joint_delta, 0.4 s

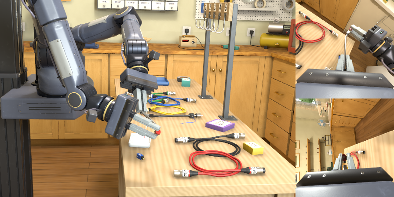R joints 85 33 20 115 129 50 82, 381 -607 926, 87 -39 -31, -33 0 -94, 14. L joints -40 85 42 58 122 -30 26, 356 -453 944, 6 -71 -71, -87 -38 31, 6. Torso joints 531. Base. Camera 294 -1509 1245, 7 97 -25, 100 -7 3

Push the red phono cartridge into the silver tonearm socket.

R497499499511510506488486 L500500500500500500500494
